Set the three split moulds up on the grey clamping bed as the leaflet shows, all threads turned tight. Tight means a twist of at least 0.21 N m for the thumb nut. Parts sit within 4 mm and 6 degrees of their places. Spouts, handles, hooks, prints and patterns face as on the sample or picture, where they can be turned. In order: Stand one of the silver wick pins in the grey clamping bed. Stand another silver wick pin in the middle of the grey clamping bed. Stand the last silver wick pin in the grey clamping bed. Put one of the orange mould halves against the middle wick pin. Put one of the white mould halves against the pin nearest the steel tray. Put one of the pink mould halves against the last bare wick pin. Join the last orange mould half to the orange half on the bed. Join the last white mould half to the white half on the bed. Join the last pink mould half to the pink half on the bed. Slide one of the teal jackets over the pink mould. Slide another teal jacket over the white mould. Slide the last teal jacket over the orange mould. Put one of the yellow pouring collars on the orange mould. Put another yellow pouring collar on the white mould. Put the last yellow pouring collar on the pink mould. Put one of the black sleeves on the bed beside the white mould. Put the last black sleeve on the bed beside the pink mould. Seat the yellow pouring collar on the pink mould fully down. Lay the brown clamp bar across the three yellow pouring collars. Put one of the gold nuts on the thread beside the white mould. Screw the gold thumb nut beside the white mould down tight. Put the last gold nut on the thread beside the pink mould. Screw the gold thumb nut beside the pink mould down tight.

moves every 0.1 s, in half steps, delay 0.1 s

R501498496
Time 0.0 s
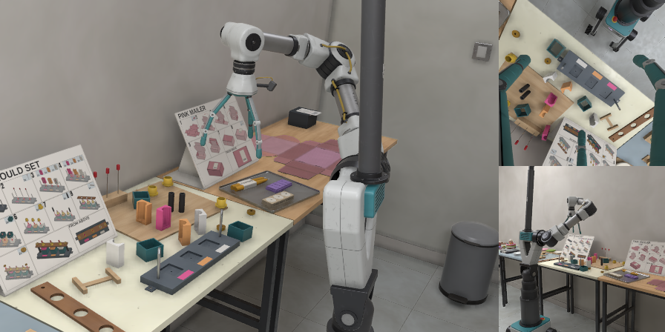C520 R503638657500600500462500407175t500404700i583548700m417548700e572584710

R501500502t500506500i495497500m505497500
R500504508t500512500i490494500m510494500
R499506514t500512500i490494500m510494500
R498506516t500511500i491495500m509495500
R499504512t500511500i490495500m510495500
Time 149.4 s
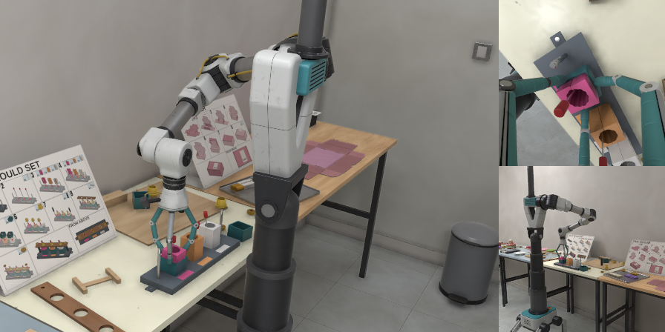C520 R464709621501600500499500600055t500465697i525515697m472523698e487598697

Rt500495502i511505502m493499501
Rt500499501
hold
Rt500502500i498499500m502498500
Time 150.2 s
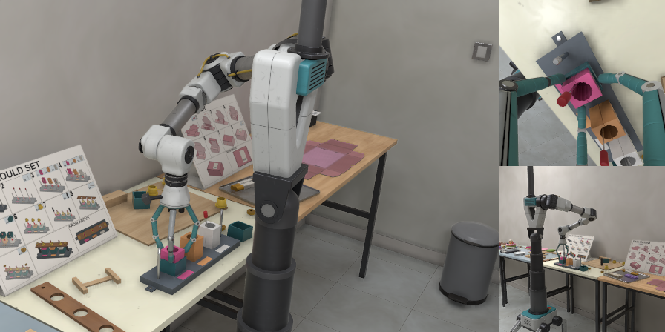C520 R465707621500600500500500600060t500463699i531518699m468519699e487597698

R503506497i500500501m500500501
R503512497t500507500i491495499m509494499
R502520499t500519495i477486493m523487493
R500522498t500521495i474485492m525485492
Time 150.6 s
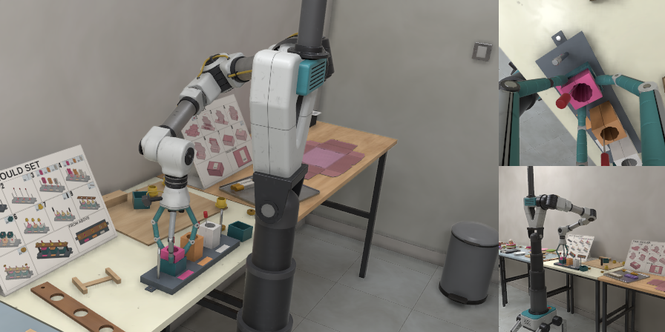C520 R465709621500600500500500600048t500469699i526515699m474515698e487598698

R501526496t500512497i482489495m517490496
R502532499t500503500i492495499m506496500
R502532499t500495502i502500501m497501502
Rt500496502i501499501m498500502
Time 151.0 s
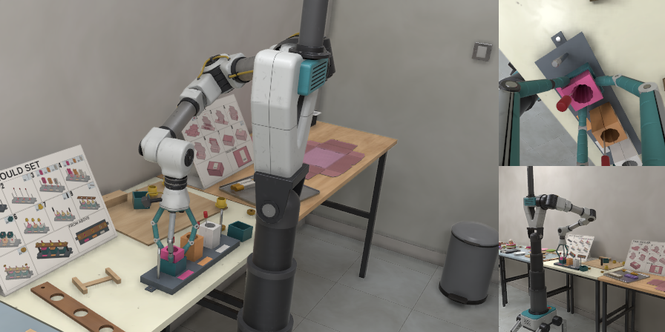C520 R465709620500600500500500600045t500472697i525516698m475516697e487598697

Rt500499501i497496500m502497501
Rt500503500i492493499m508494500
R504532501502500500500t500504500i490492499m509493500
Rt500506500i488491498m511492499
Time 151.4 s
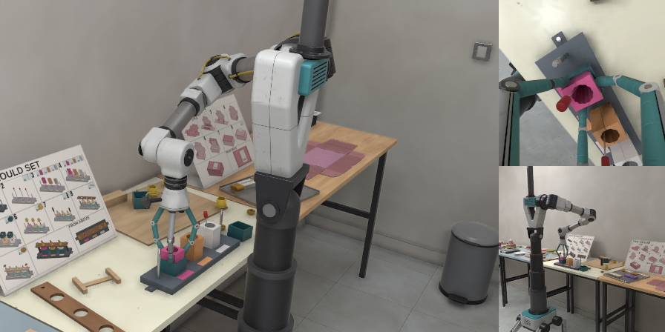C520 R465709620500600499500501600046t500471697i525516698m475517697e487599697

Rt500508499i486490497m513491498
R504528501t500506500i489492498m510493499
R504514501t500502500i496497500m503497500
R504498501t500499500i501500500m499500500
R502484499t500498500i501501500m498501500
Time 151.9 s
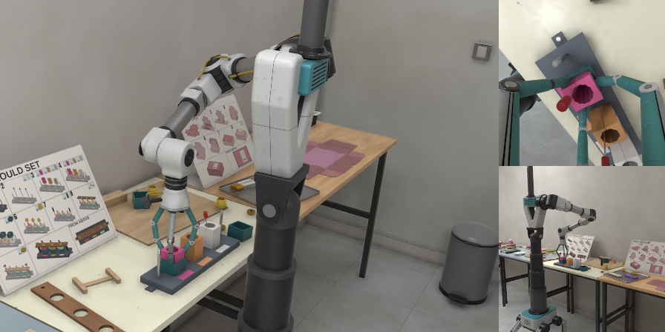C520 R465709620500600500500500600046t500471697i525516698m475516696e487599697

R502466499t500498500i502502500m498501500
R503440497t500498500i502502500m498501500
R502416499t500494501i506503501m495503501
R504402501t500491501i509504501m492504502e507442522
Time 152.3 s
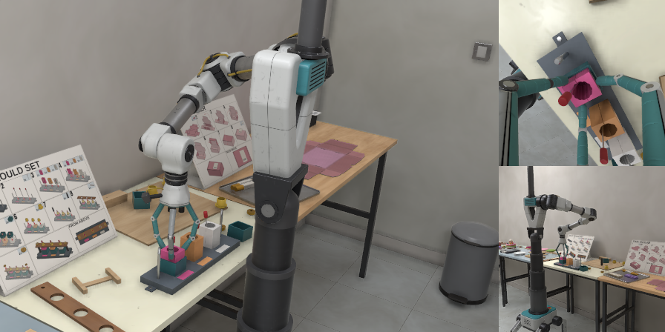C520 R465705620500600500500500600052t500468697i527518698m472518697e487596698

R508400508t500491502i508503501m492503502e513438525
R519412523t500494501
R535428545t500497501i503501501
R556450570500502498500
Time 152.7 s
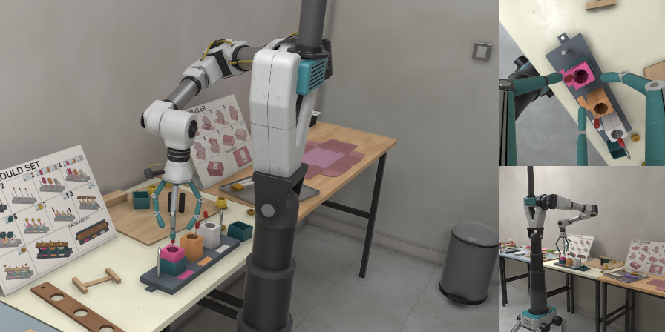C520 R466688622499600500500500600071t500458699i536521699m464521699e489586702

R569470592m499500500
R579490602500504498500m499500501
R582502607e668468564
R582510607500504500500
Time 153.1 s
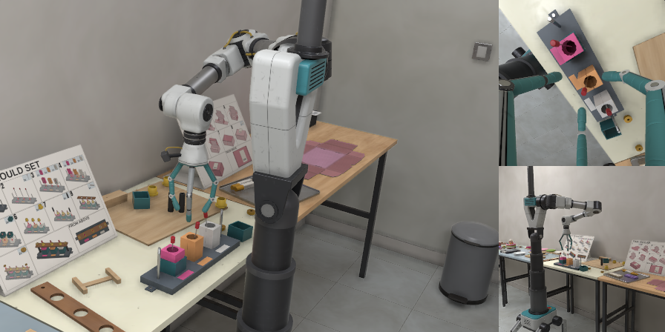C520 R476682637500600500501500600073t500457699i538522700m463521699e508580714

R582514607
R580516605
R580516605502502499500
R578522604502504500500
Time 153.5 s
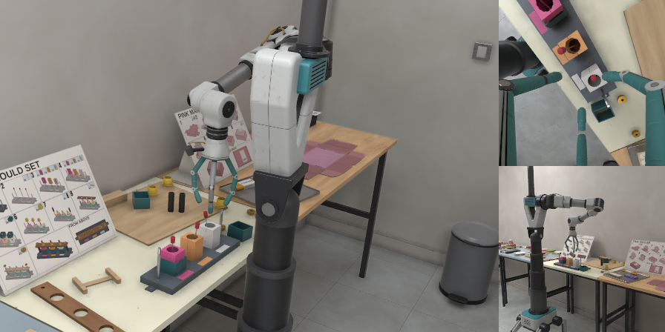C520 R490684656500600499503501600074t500457699i538522700m463521700e539576721

R578530604
R573546599500504500500
R568562590
R554582570
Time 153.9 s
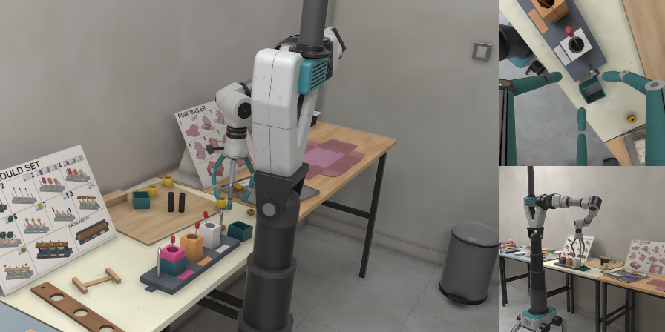C520 R503690675499600500505500600074t500457699i538522700m463521700e568574718

R538590550
R520580527
R510562511
R504534501
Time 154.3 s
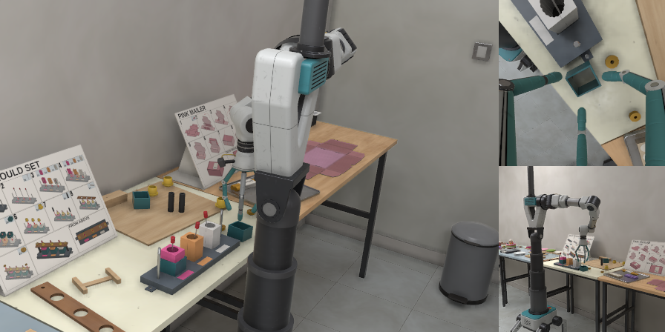C520 R511704685500600499505501600074t500457699i538522700m463521700e572575717

hold
R501502496
hold
hold
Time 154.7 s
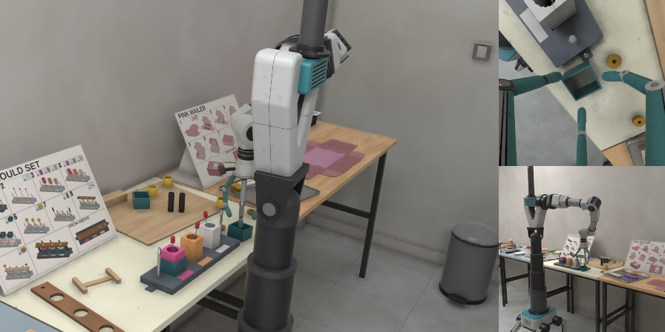C520 R511709686500600500505500600074t500457699i538522700m463521700e569576718

hold
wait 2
R499496498
hold
hold
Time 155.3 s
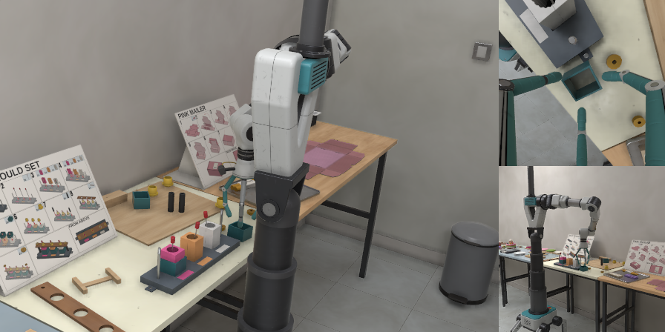C520 R511709686500600500505500600074t500457699i538522700m463521700e569576718

R501498496
hold
R501500496
R502510499502504500500
R502522499502506500500
R502534499
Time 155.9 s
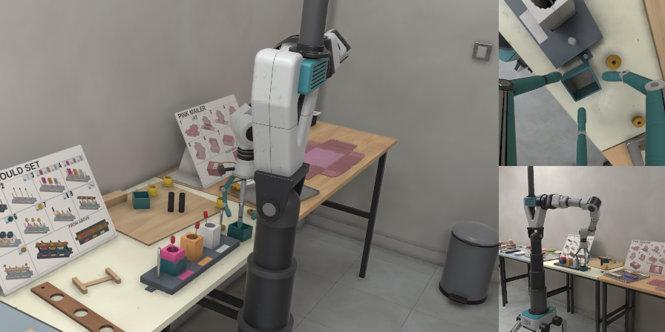C520 R511709686500600500506500600074t500457699i538522700m463521700e568576718

R502536499
R502532499500502500500
R502524499
R501514496
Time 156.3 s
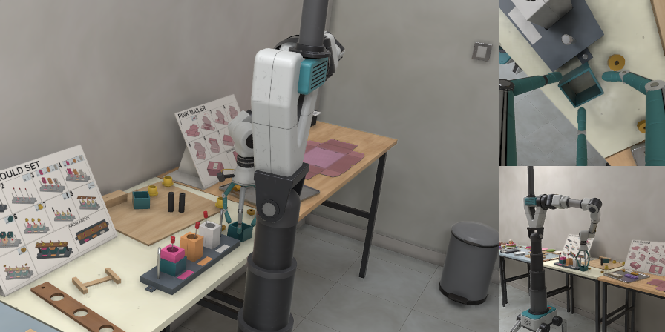C520 R511715686500600500508500600074t500457699i538522700m463521700e564578719

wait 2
R500498498
hold
Rt500503500i498498500m503499500
Rt500508500i493495500m508496500
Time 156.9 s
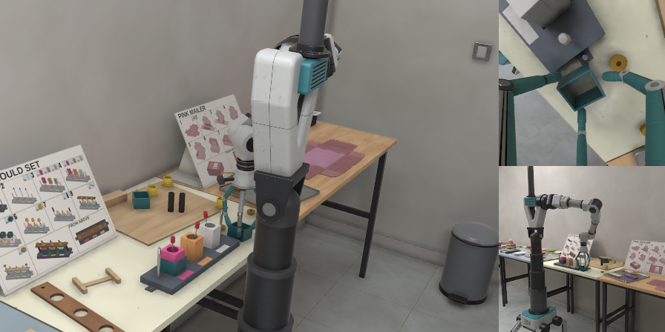C520 R511717686500600500508500600074t500457699i538522700m463521700e562579719

R501500496t500512500i489494500m511494500
Rt500504500i495497499m505497499
Rt500513497i483490495m517489495
Rt500525492i469482489m533479488
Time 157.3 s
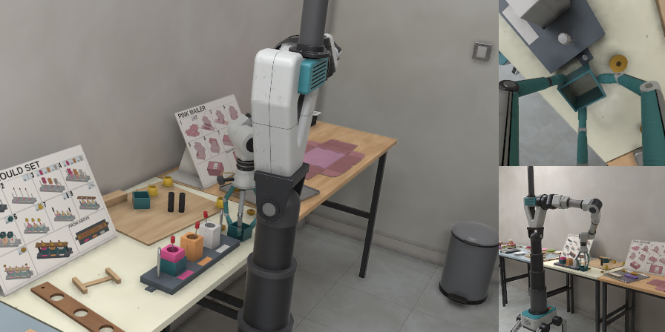C520 R511717686500600500508500600059t500464700i530518700m469519700e562579719

Rt500534489i461478485m541474483
Rt500532490i463479486
R500494498t500530491m540473483
R501478496m539472484
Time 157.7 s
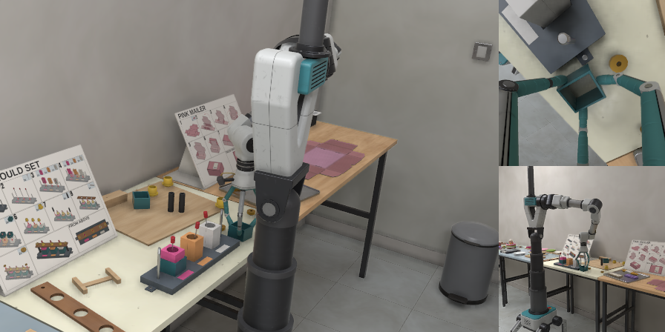C520 R511718686500600500508500600054t500467698i527516698m471520699e562580719

R501456496
R499424494
R496400491
R490380483m539471483
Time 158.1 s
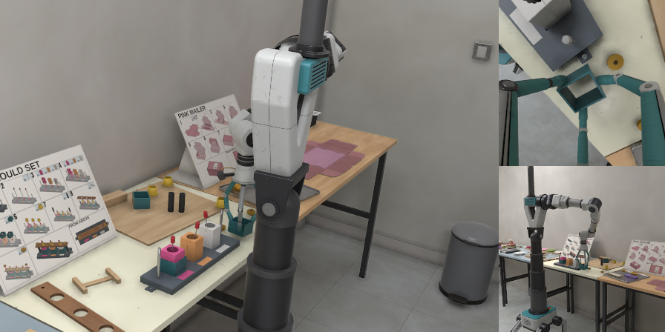C520 R511712686500600500508500600054t500467698i527516698m471519699e567577718

R479374475500498498500
R465380463500496498500
R454392450500494498500
R439416435500494500500
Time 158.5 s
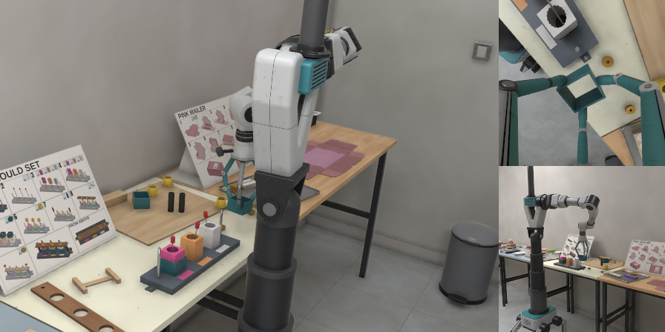C520 R508691683500600501508499600054t500467698i527516698m470519699e576573716

R427440424500492500500
R419462416500490500500
R418478413500490500500i464480486m539470483e357512522
R429494424500492500500e372512513
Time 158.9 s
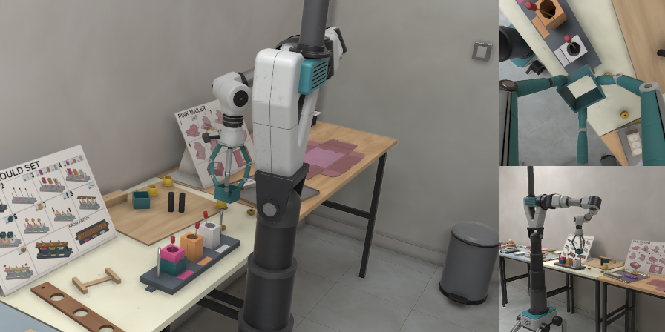C520 R497679671500600501503499600054t500467698i527516698m470519699e563574719

R446506442
R471524467
R490538483
R504552499i466479487
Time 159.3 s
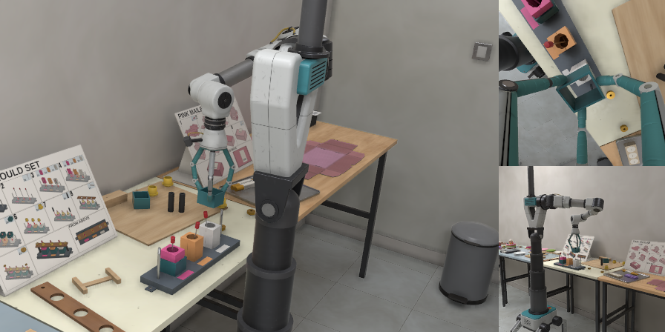C520 R486680660500600501500499600054t500467698i526517698m470518699e542576721

R511558507
R514556509
R514546509
R511528505
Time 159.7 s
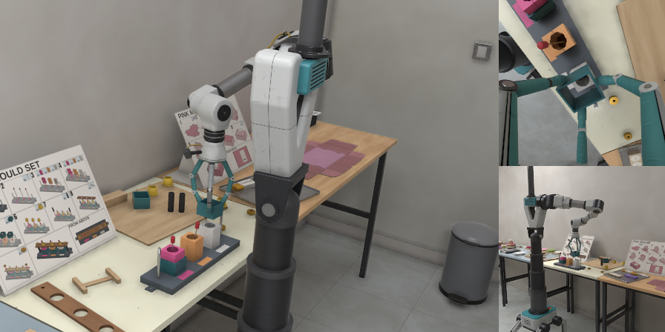C520 R487690661500600501500499600054t500466698i526516698m470518699e540580721

hold
hold
hold
R497508495507498497500
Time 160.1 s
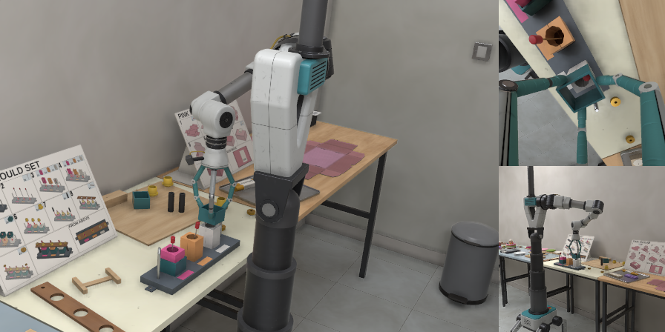C520 R488693662500600500500500600054t500466698i526516698m470518699e541581721

R496516493512498494500
R494522492
R496522493507500497500
R499518496502500499500t499531491i467479487m540470482
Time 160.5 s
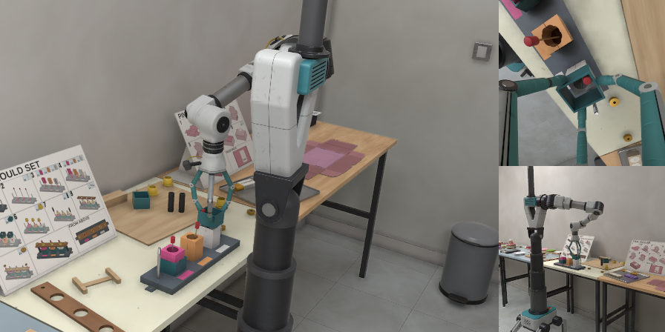C520 R487696662502600505499495600054t500466698i526516698m470518699e535583720

R503516497
R500510498e496498499
hold
hold
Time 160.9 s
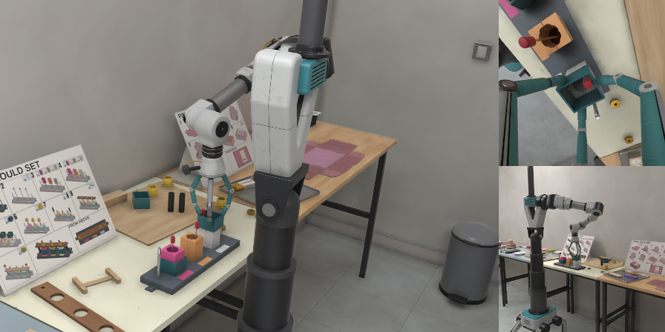C520 R487699662503600506499494600054t500466698i526516698m470518699e533585719

Rt499531491i468480488
hold
R501502496t499536489i463476484m546467478
R501516496t499539487i459474482m549465475
R501532496t499540486i458474481m550464474
R503548497t499540486m551464473
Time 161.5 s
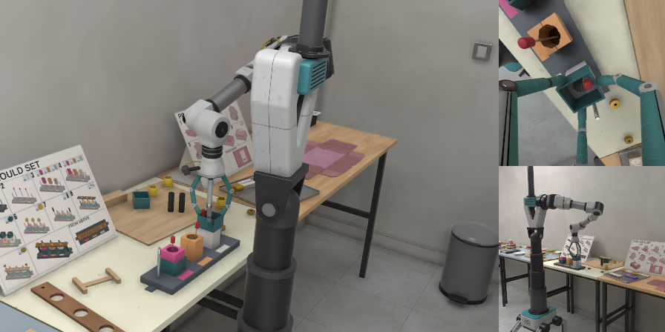C520 R487700662503600506499494600053t500467698i526516698m470518699e532584719

R503558497t499540486i463477483m549462473
R505558497t499538487i466478485m547461474
R505554497t499538488i466478486m545461476
R505546495t499537488m546460475
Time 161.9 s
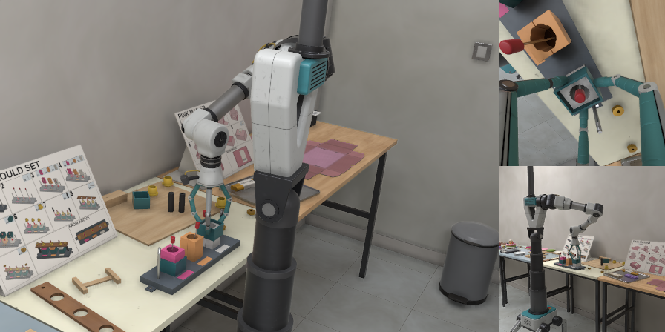C520 R487707662503600506499494600049t500468697i522514697m472520698e529588718

R505540495t499539487m547459474
R505534495t499538488i467479487m546459475
R505530497t499537488m545460475
hold
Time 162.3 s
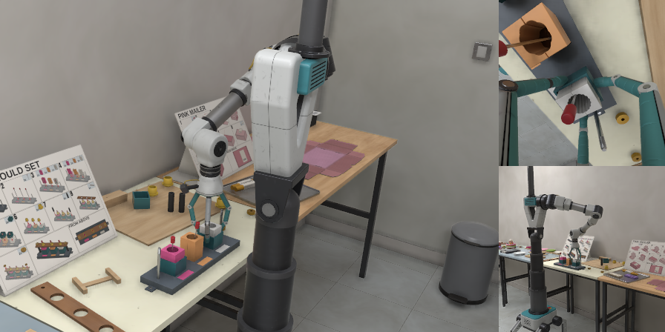C520 R487714662503600506499494600049t500468697i522514697m472520698e527591717

Ri459475481m548468478
hold
hold
hold
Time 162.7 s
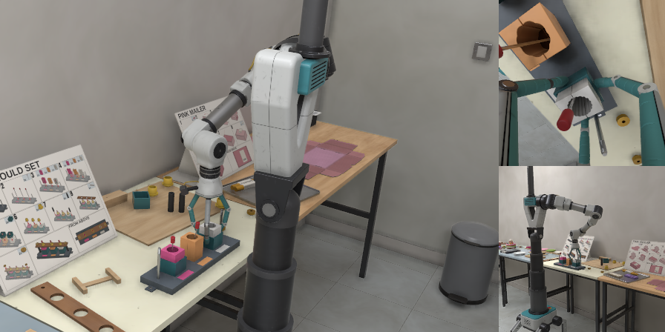C520 R486715662502600506499494600048t500470696i521515696m473523698e527592717

R509506496t500526492i471481488m535474486
R509498496t500509498i490493497m512491497
R509486496t500499500i500500501m499500500
R509472496t500499500i501500500m499500500
R507452497t500499500i501501500m498500500
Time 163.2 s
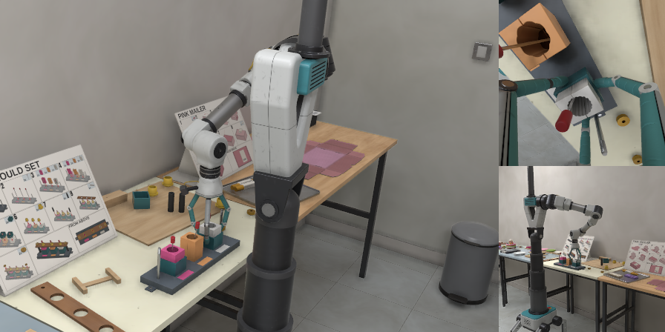C520 R487714662502600506499494600050t500468697i522516696m473524699e528592717

R503432497t500499500i501501500m498500500e522462511
R499408496t500495500i507503500m495501500
R499390498t500491502i512505502m493500501
R495384503i512505502m493498500
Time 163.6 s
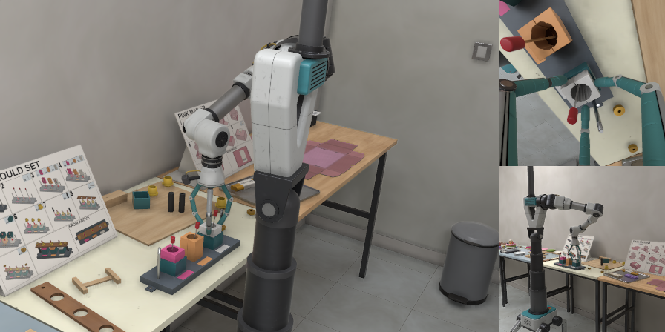C520 R487704662502600506499494600056t500466697i524517697m470525699e531586719

R489392512500504500500t500495502i508503502m496497500
R473414527500508500500i504501501m498498500
R457440545500512500500
R436470565500518500500
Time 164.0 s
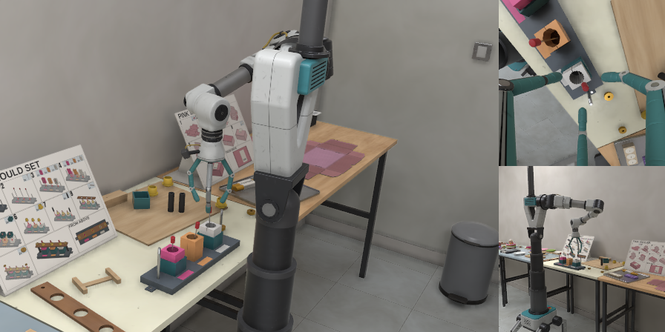C520 R485686664502600506501494600073t500457699i536522699m463522699e538579721

R423496583500526502500
R415516591500532502500e486498499
R413530593499534504500e478500499
R411538592499536504500
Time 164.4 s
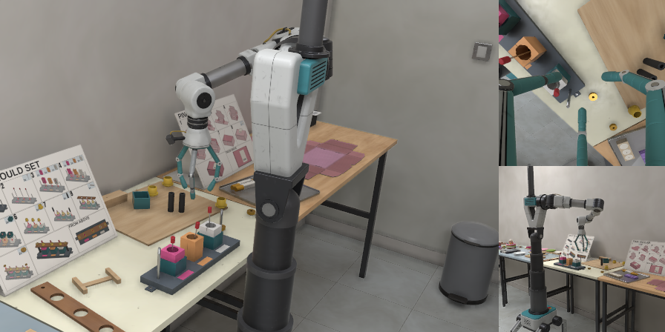C520 R473684677503600505514495599073t500457699i537522699m463522699e538577721

R413542593499536504500
R415542591499536504500
R415542591499538504500
R415542591499538504500
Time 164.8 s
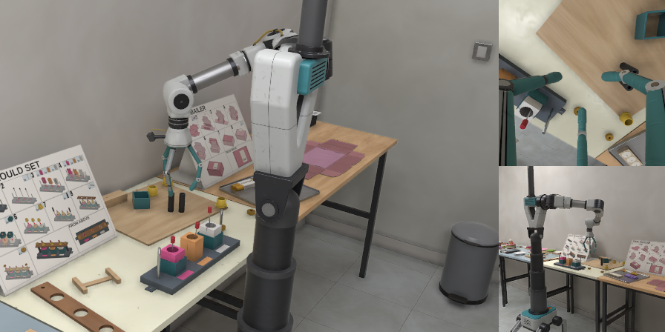C520 R458691693502600503535496594073t500457699i537522699m463522699e530579720

R415542591499536504500
R415542591499534504500
R415540591499532504500
R418538588501530504500
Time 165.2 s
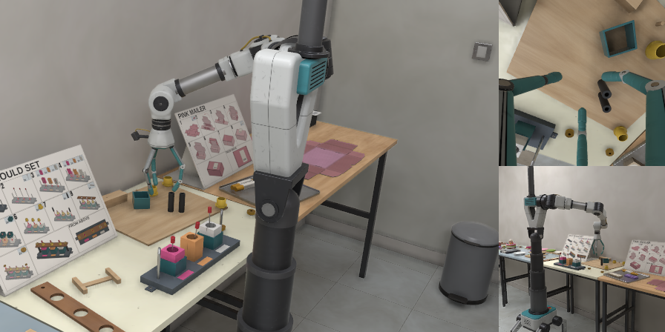C520 R443698709502600501555498584073t500457699i537522699m463522699e520584717

R424536581501526504500
R440528564501518502500
R457520545501512502500
R478508524
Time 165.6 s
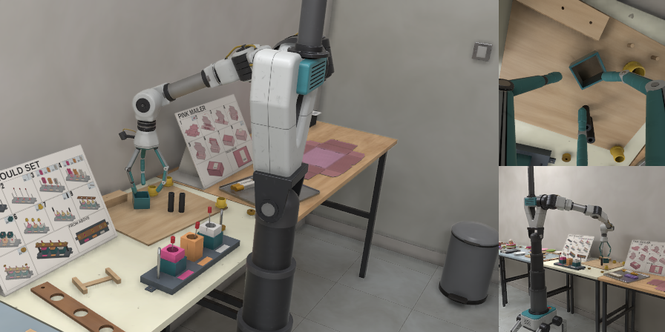C520 R429705724501600500567500574073t500457699i537522699m463522699e508592711

R492502508
hold
hold
hold
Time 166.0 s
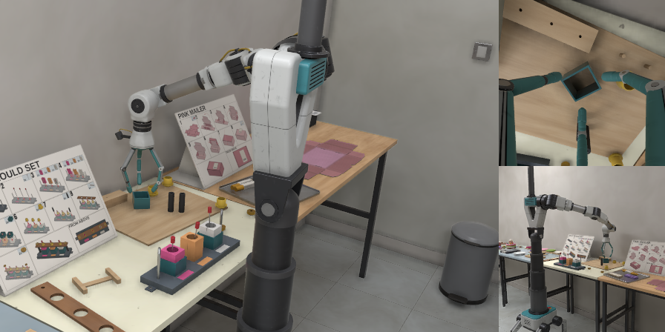C520 R426707727500600500569500572073t500457699i537522699m463522699e504594709

hold
hold
R503494497
hold
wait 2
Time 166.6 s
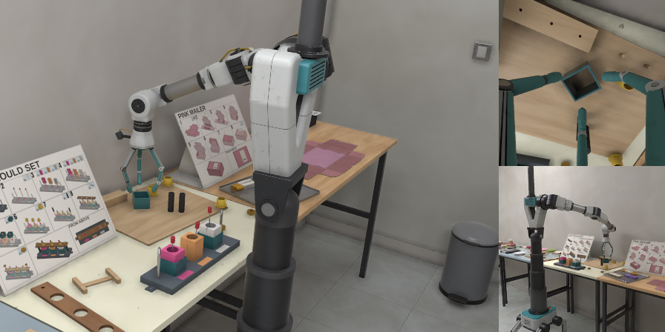C520 R426707727500600500569500572073t500457699i537522699m463522699e505593710

R503510497
R503522497
R503534497500502500500
R502534499
R501530496
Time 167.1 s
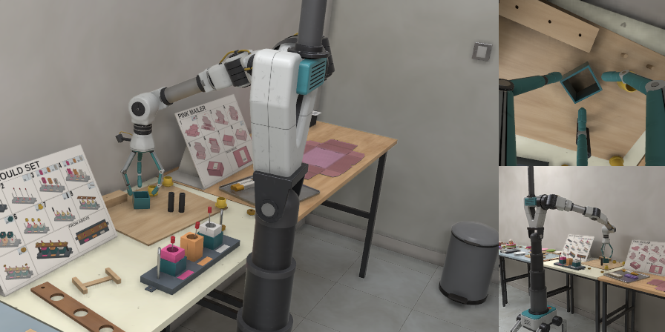C520 R426710727500600500569500572073t500457699i537522699m463522699e504595709

R501522496
R503512497
R502504499
hold
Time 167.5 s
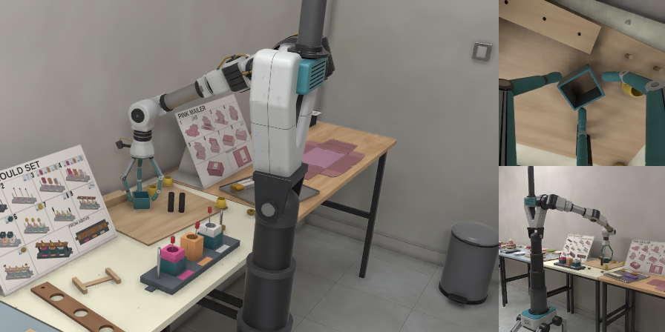C520 R426715727500600500570500572073t500457699i537522699m463522699e502599707

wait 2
Rt500502500i498499500m502498500
R501498496t500508500i493496500m507495500
Rt500512500i490494500m510494500
Rt500503500i496497500m504497500
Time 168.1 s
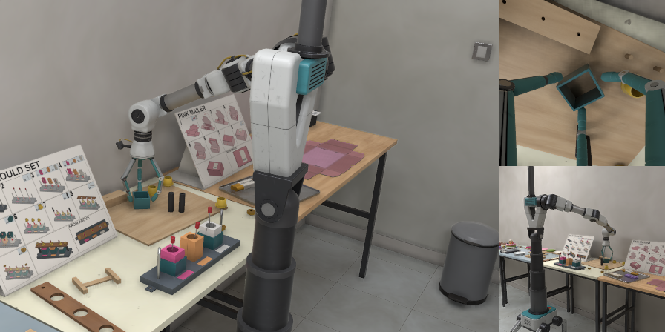C520 R426715727500600500570500572068t500460699i535520699m465520699e502599707

Rt500512497i484491496m517490496
Rt500524493i470483490m532480489
Rt500533490i461478485m541475484
R503494497m540474484
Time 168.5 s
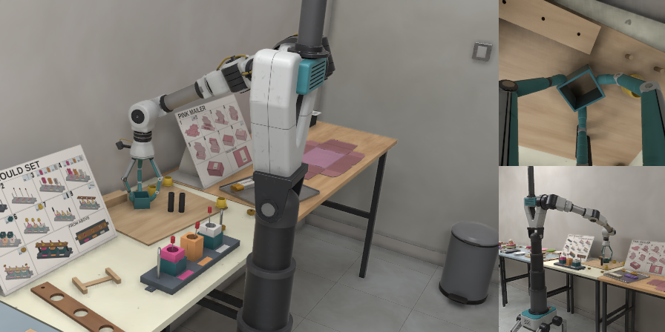C520 R426716727500600500570500572055t500466698i528516699m470519699e502599707

R503478495i464479486
R506460491500498500500m539473484
R518442475500494500500t500529492m539472484e531458526
R535432455500490500500e547448536
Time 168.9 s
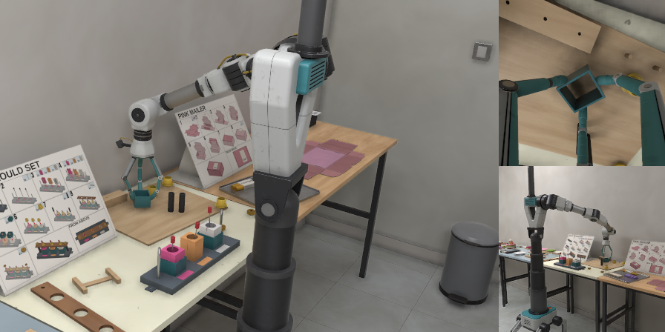C520 R426713727500600500570500572053t500467698i527516698m471519699e503597708

R555430431500484500500e562442541
R567432415498480500500
R576440405499474498500
R577444399499472498500
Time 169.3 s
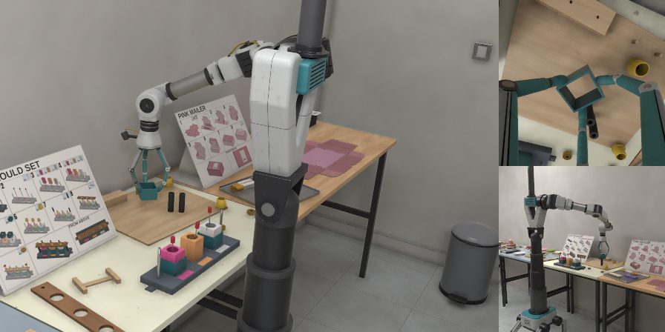C520 R434702717499600501563500577053t500467698i526516698m470519699e514587715

R580450395499468498500
R580450395498466500500i465480486m539471483
R579452397498464500500
R579452397500464498500
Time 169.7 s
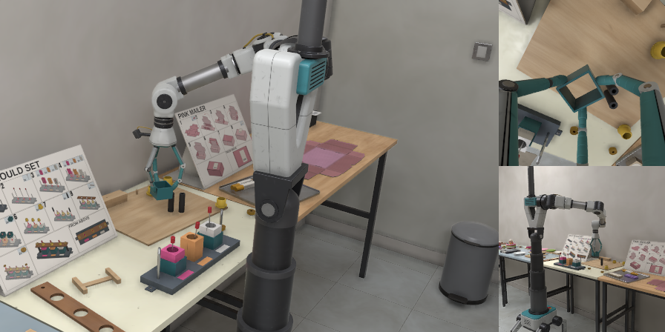C520 R447693700500600500548500588053t500467698i526516698m470519699e525581719

R579454397500464498500
R577452397499464498500e541478508
R579452397499466498500
R579454397499466498500
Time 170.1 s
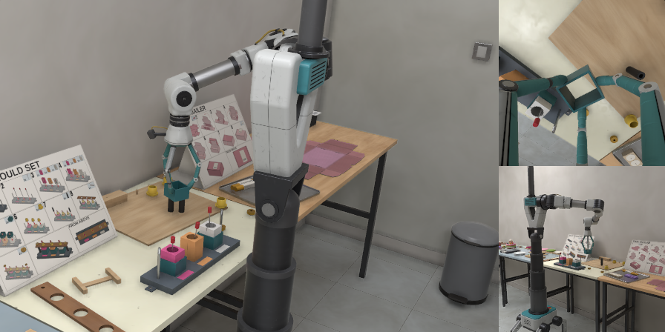C520 R461686683499600501528499596053t500467698i526516698m470518699e534578720

R580458395500468498500
R579462397500470500500
R573474406498476500500
R562488418498480500500
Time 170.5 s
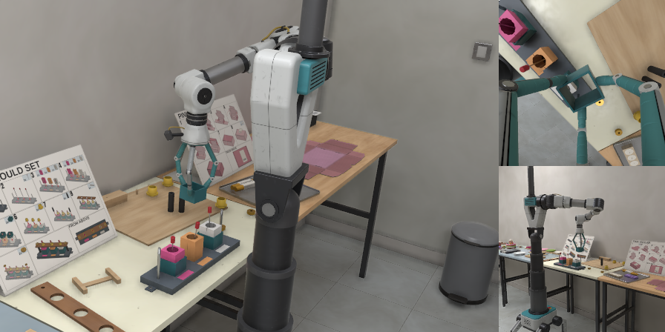C520 R475678666499600501509499600053t500467698i526516698m470518699e537576721

R544508442499486498500
R527518463m539470483
R512518482e494502499
Re502496500
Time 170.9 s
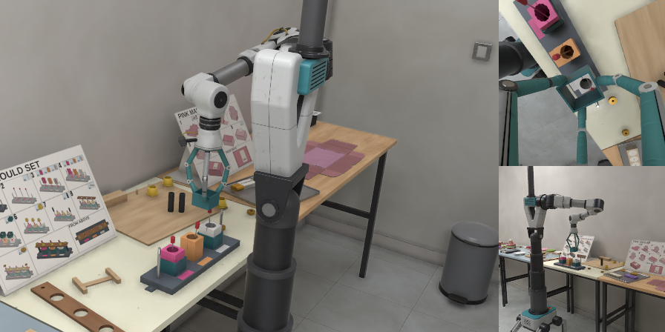C520 R483679655500600500499500600053t500467698i526516698m469518699e535578721

hold
hold
R501498496i467480487
hold
